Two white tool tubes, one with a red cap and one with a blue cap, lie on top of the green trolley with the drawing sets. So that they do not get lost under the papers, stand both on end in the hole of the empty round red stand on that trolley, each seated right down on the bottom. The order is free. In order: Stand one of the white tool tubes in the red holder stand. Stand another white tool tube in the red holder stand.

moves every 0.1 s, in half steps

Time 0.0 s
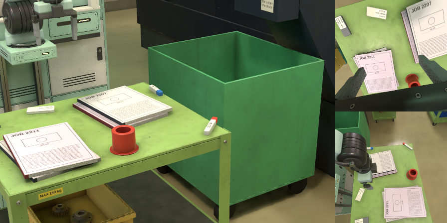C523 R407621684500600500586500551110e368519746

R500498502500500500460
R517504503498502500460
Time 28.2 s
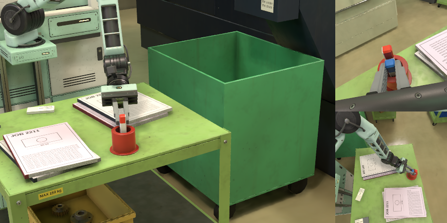C523 R461671633513550415401500485017e437564717

R498514502
R498508502
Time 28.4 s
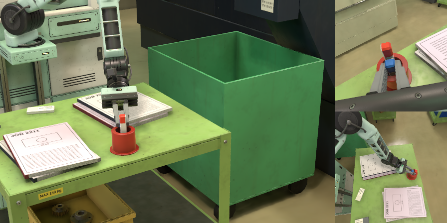C523 R461672633513550414401500484017e438565716

hold
hold
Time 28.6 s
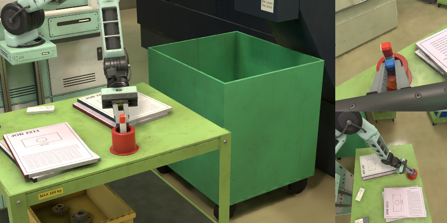C523 R461672633513550414401500484017e438566716

R500502502500500500515
hold
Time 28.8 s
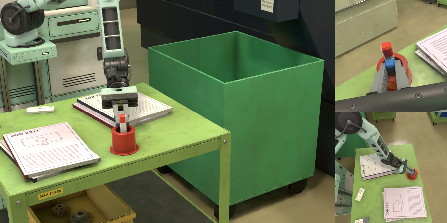C523 R461672633513550414401500485017e438566716

hold
hold
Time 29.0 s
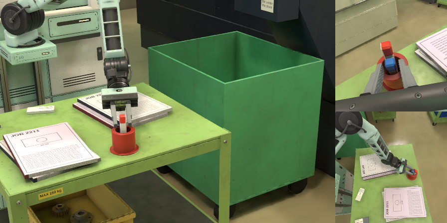C523 R461673634513550414401500484032e438566716

hold
hold
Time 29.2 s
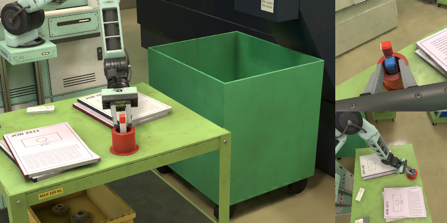C523 R461673633513550414401500484032e438566716

R498496502
hold
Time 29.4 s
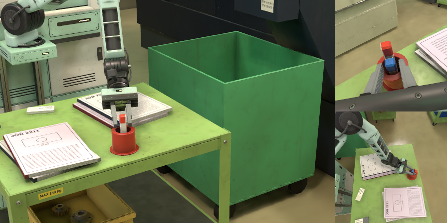C523 R461673633513550414401500484032e438566716

hold
hold
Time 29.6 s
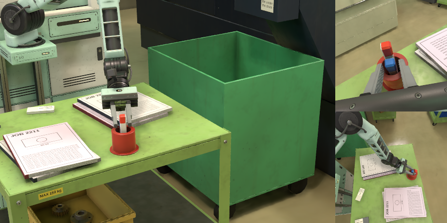C523 R461673634513550415401500484032e438566716

R496482519
R494464538
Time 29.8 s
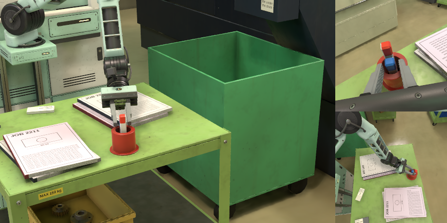C523 R461671636513550414401500485032e438565717

R491440555
R490428559
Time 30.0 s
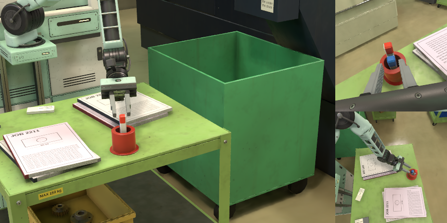C523 R460667640514550415401500484032e435559721

R490416557
R492416551
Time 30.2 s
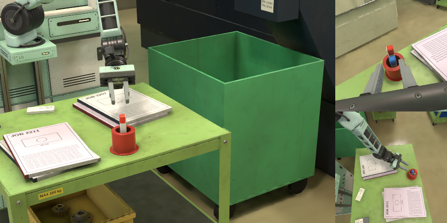C523 R459656647514550415401500484032e431552726

R494428540e460444550
R494446530e470460539
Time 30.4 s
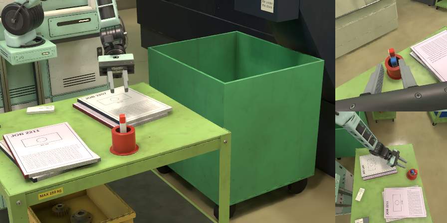C523 R458650651514550415401500484032e427546731

R496470517
hold
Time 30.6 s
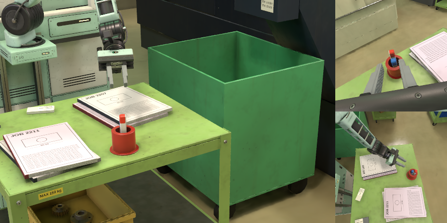C523 R458647652514550415401500484032e425543734

R500498502
hold
